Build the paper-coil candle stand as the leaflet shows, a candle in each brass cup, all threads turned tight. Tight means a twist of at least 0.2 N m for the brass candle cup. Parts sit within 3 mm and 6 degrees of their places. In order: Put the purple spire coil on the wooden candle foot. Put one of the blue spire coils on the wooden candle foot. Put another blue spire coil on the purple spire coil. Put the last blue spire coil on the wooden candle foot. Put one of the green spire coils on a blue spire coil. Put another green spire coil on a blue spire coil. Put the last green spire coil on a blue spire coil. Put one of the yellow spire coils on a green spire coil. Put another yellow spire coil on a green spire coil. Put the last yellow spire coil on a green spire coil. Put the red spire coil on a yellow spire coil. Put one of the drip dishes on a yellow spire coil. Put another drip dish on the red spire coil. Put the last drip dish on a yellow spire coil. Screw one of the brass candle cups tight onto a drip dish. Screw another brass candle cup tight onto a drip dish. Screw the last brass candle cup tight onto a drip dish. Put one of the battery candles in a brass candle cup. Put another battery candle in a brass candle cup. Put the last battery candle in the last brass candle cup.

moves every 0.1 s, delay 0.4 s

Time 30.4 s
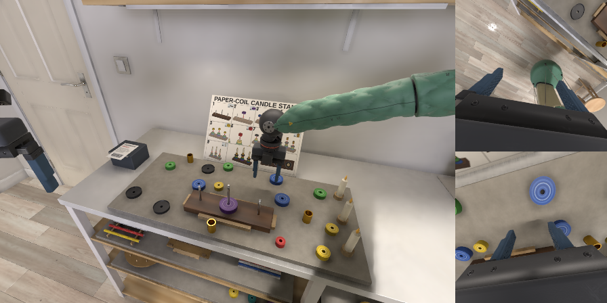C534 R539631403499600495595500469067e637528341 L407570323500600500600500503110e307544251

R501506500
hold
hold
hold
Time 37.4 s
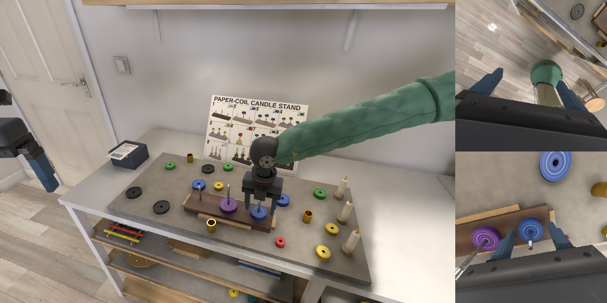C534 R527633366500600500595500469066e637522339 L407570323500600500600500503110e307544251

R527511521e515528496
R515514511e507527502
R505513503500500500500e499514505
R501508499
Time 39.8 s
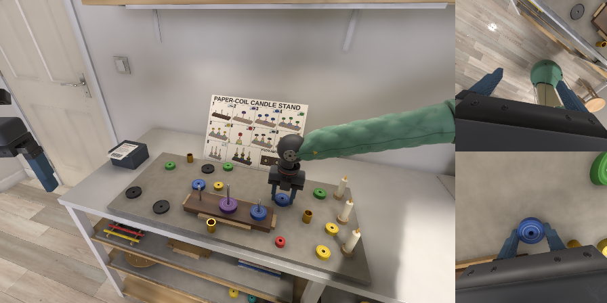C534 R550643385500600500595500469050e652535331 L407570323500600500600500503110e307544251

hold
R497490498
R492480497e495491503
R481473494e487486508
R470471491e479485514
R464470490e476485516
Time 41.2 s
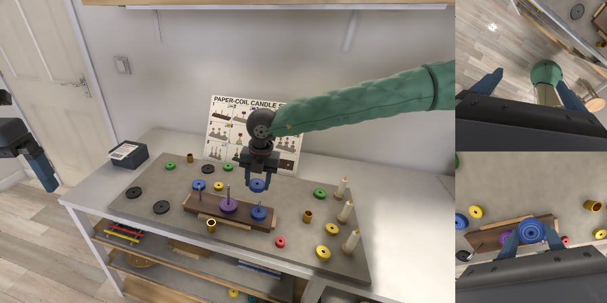C534 R523619378501600500595499469050e637522339 L407570323500600500600500503110e307544251

R477499493e476500513 L502498499
R487508496
R497510498
R501506499
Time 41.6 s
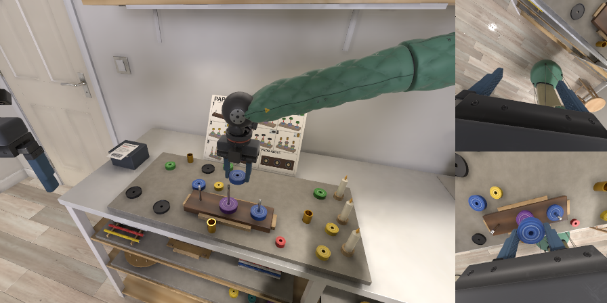C534 R507607374500600500595500469050e625514344 L407570323500600500600500503110e308544252

hold
R501499498
hold
R501499499
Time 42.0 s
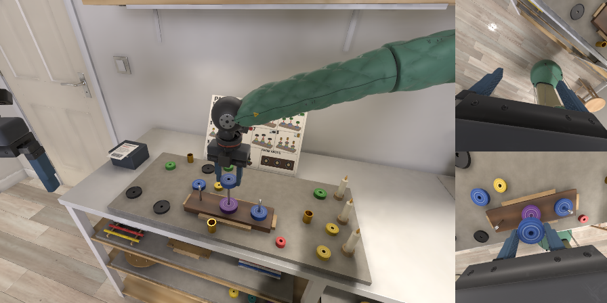C534 R502611373500600500595500469050e620514347 L407570323500600500600500503110e308543252

hold
R501500499
R501501499
R501502499
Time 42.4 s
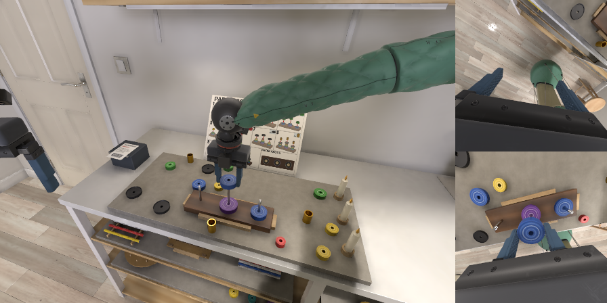C534 R502611373500600500595500469050e619515347 L407570323500600500600500503110e308544252

R501502499
R501502499
R501502499
R501501499
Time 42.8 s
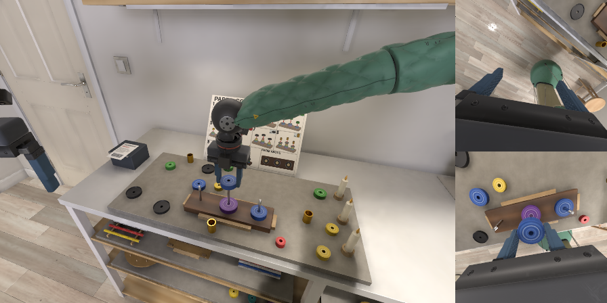C534 R502612373500600500595500469050e619515348 L407570323500600500600500503110e308543252

hold
hold
R501509499
R501520499
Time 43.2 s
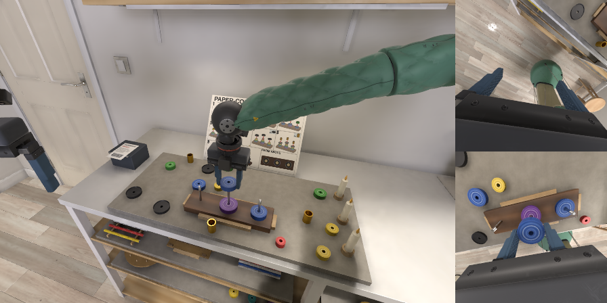C534 R502613373500600500595500469050e619516348 L407570323500600500600500503110e308544252

R501527500e491515509
R501530500e490517510
R501527499e492517509
R501521498e494513507
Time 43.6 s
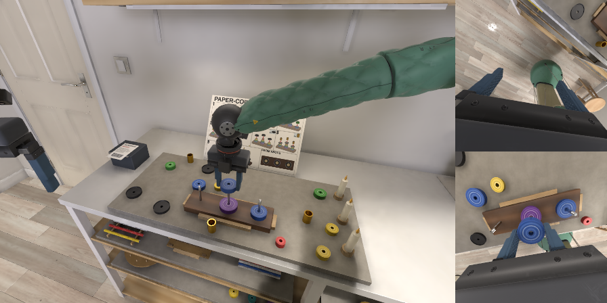C534 R502615373500600500595500469050e619517349 L407570323500600500600500503110e308544252

R501514498
R501509499500500500517
R501504499
hold
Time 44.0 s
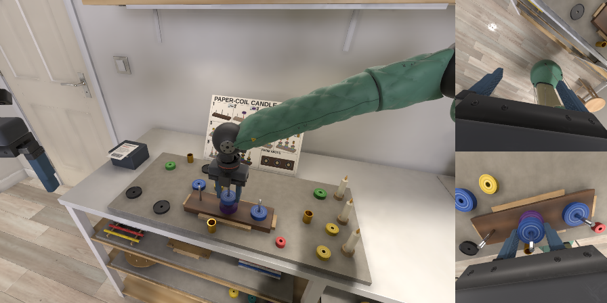C534 R502629373500600500595500469050e617523351 L407570323500600500600500503110e308543252

R501499499
hold
hold
R501487499
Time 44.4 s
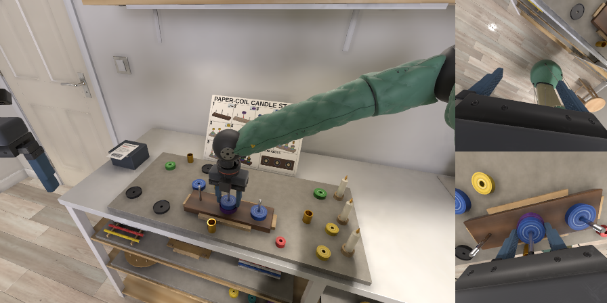C534 R502633373500600500595500469064e616525353 L407570323500600500600500503110e308543252

R500475499
R499461501
R497453504e499480494
R491455511e490482498
R483464519e482488504
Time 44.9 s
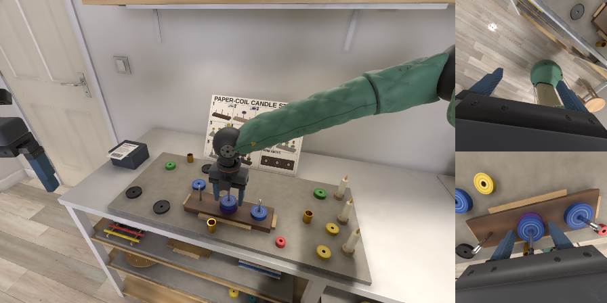C534 R502630373500600500595500469067e616525352 L407570323500600500600500503110e308543252

R476489526e472502513
R473513530e465514519
R473526531
R474529530
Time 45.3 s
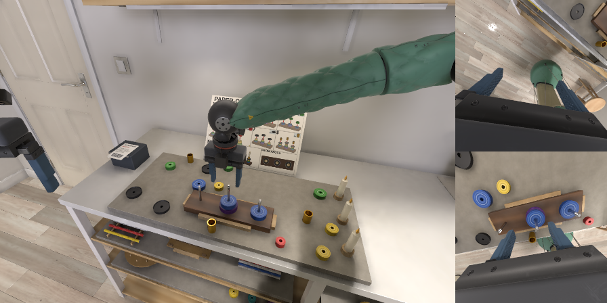C534 R499612377500600500595500469067e616516350 L407570323500600500600500503110e307544252

R474530529
R475529528
R477528525
R481526521e469524512
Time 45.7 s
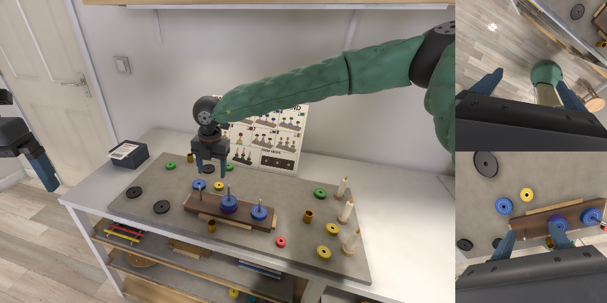C534 R487617390500600499595499469067e604519355 L407570323500600500600500503110e308543252

R490522511e478518508
R497516503
R501508499
hold
